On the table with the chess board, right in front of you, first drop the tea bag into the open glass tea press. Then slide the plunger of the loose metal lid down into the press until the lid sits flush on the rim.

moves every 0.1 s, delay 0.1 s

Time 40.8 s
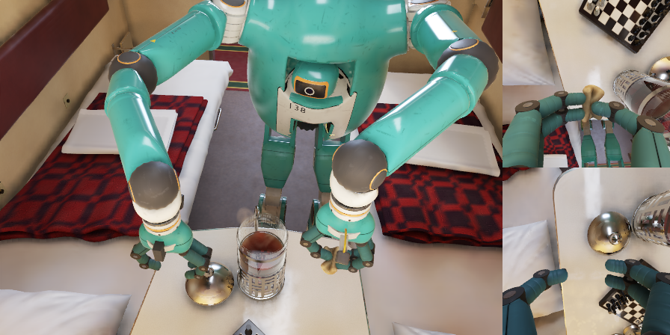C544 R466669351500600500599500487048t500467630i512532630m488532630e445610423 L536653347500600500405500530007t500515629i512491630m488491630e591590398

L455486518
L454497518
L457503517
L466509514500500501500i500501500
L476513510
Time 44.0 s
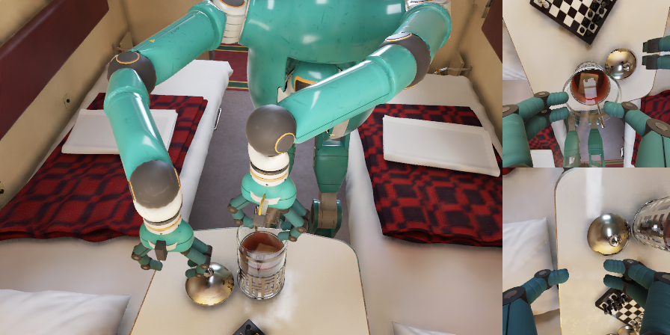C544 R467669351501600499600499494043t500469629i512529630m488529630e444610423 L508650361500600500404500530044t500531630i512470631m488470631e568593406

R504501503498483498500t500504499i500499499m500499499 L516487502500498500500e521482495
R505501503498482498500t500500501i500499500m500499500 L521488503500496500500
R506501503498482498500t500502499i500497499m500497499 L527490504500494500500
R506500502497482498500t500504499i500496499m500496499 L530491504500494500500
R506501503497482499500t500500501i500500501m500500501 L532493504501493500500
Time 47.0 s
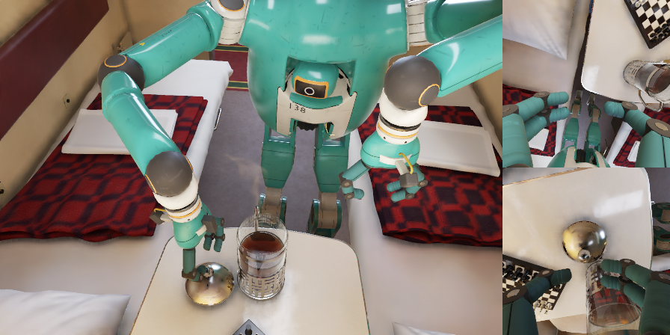C544 R482673358520598494530500595038t500472630i512527631m488527631e437615429 L555636366500600500400500495044t500531630i512470631m488470631e620571405

R499521499
R499521499
R499517500
R500512500
hold
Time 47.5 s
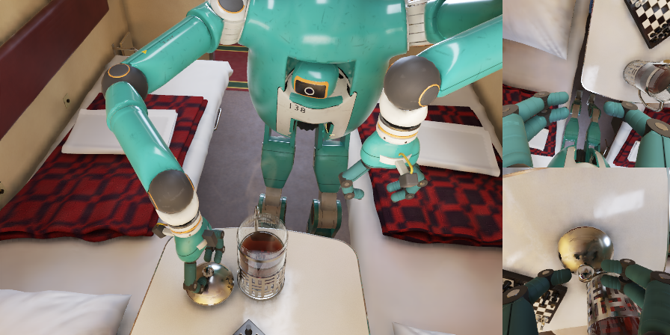C544 R481683358520598494530500595038t500472630i512527631m488527631e437620429 L555636366500600500400500495044t500531630i512470631m488470631e620572405

hold
R500500500
hold
Rt500505500i500496500m500496500
Rt500512500i500488500m500488500
Ri500488500m500488500
Rt500509500i500488500m500488500
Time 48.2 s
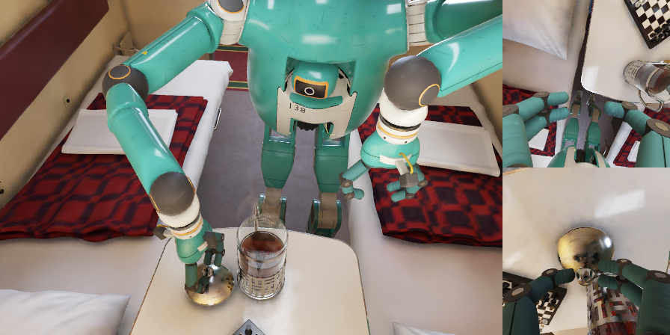C544 R481684358520598494530500595024t500479630i512521631m488521631e438621429 L555636366500600500400500495044t500531630i512470631m488470631e620571405

Rt500496499i500499499m500499499
Rt500498498i500500498m500499498
Rt500502496i500498497m500497496
Rt500505496i500496497m500495497
Rt500507497i500493498m500493498
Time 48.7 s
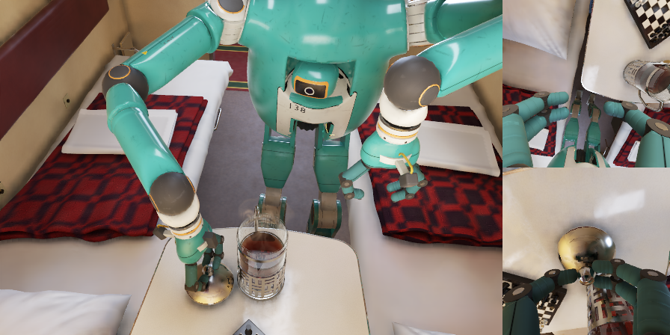C544 R481684358520598494530500595017t500481628i512515629m488515629e438621429 L555636366500600500400500495044t500531630i512470631m488470631e620572405

Rt500507498
R500498500
R498491500
R496481499t500505498
R495468499i500495498
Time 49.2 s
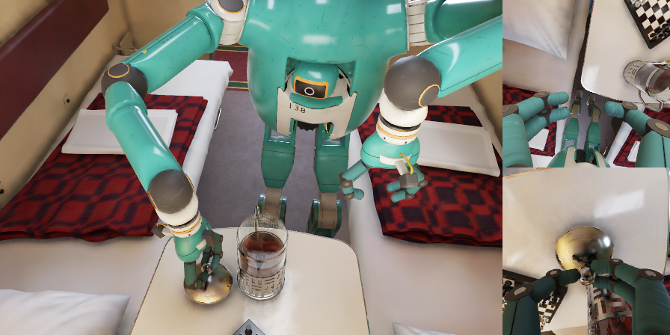C544 R481681358520598494531500595015t500482628i512514630m488514630e437620429 L555636366500600500400500495044t500531630i512470631m488470631e620572405

R495457499
R496451499t500507497i500494497m500494497
R498450499i500493497m500493497
R499449499t500508497m500492497
R501449500t500509496i500492496m500491496
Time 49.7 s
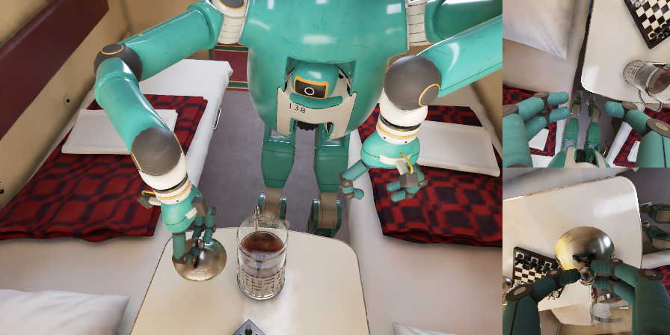C544 R479659357520598494530500595014t500482628i512514630m488514630e436610429 L555636366500600500400500495044t500531630i512470631m488470631e620571405

R507451500
R516456501
R531471504
R543486506
R546497506
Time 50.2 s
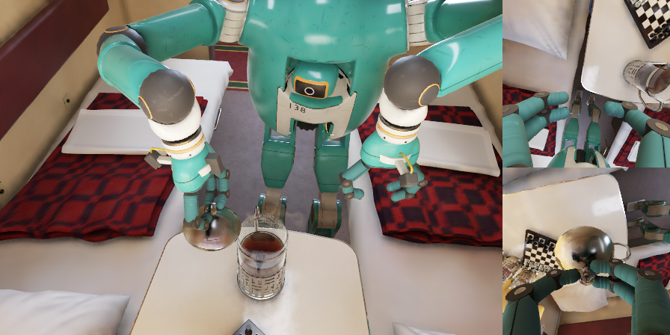C544 R486636358520598494530500595014t500483629i512513630m488514630e441599426 L555636366500600500400500495044t500531630i512470631m488470631e620571405

R542501506
R533505505
R525508504
R515510502
R506510501
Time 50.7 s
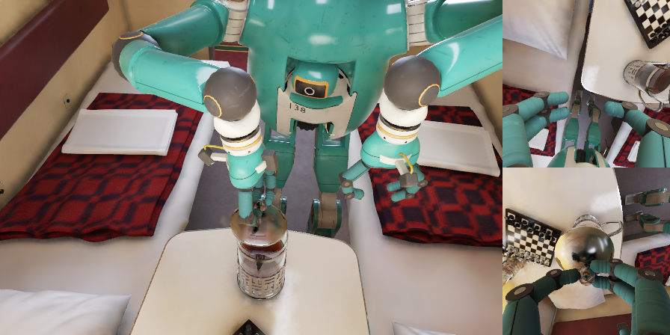C544 R507637361520598494530500595014t500483629i512513630m488514630e449599421 L555636366500600500400500495044t500531630i512470631m488470631e620571405

hold
R500501500
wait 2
R500500500
R500502501
R501503502
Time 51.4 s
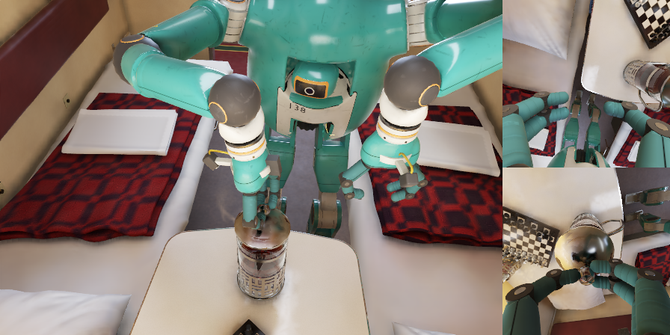C544 R508639361520598494530500595014t500483629i512513630m488514630e450600421 L555636366500600500400500495044t500531630i512470631m488470631e620571405

R501503502
R500503501
R500504500
R500504500
R500503500
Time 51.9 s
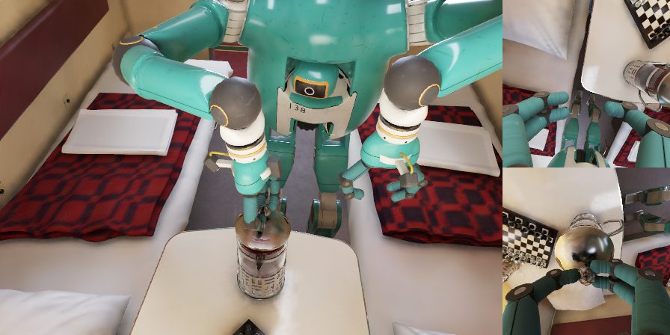C544 R508641361520598494530500595014t500483629i512513630m488514630e449601421 L555636366500600500400500495044t500531630i512470631m488470631e620571405

R499503500
R500503500
R500503500
R500503500
R500503500
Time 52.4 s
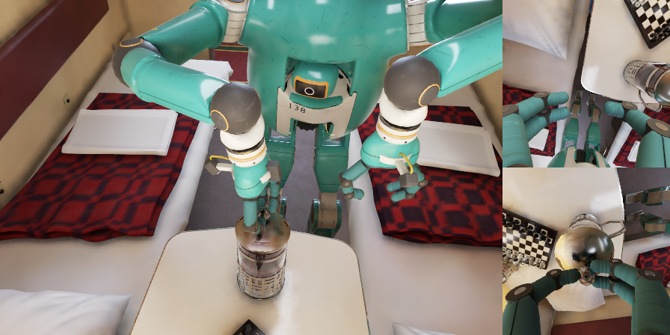C544 R508643361520598494530500595014t500483629i512513630m488514630e449602421 L555636366500600500400500495044t500531630i512470631m488470631e620571405

R500503500
R500502500
R500501500
hold
hold
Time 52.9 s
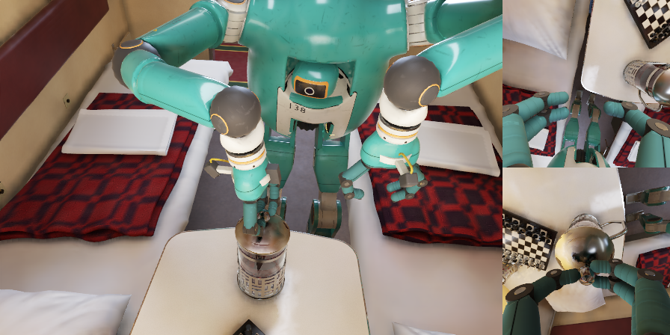C544 R508645361520598494530500595014t500483629i512513630m488514630e449603421 L555636366500600500400500495044t500531630i512470631m488470631e620571405

Rt500504498i500496498m500496498
Rt500500499i500499500m500499500
Rt500498500i500501500m500501500
Rt500498500i500503500m500503500
Rt500497500i500504500m500504500
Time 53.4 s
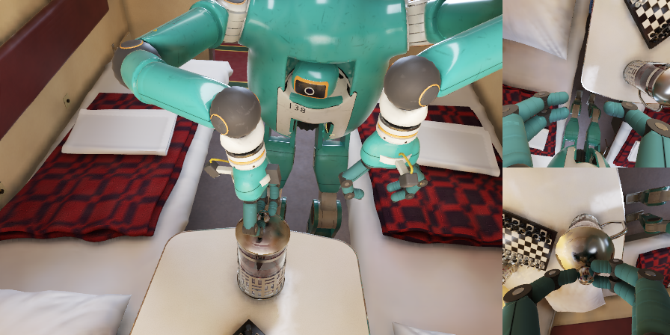C544 R508645361520598494530500595017t500480629i512514630m488515631e449603421 L555636366500600500400500495044t500531630i512470631m488470631e620571405

Rt500493500i500510500m500510500
Rt500489502i500512500m500512500
Rt500493501
Rm500505500
hold
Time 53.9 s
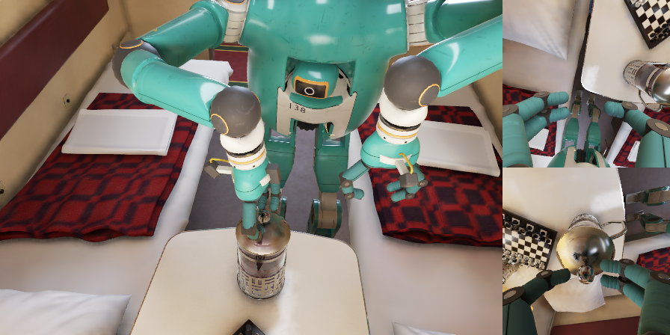C544 R508644361520598494530500595038t500471630i512526630m488526631e449603421 L555636366500600500400500495044t500531630i512470631m488470631e620571405

hold
hold
R500496500
R500489500
R500479504e499486502
R498471512
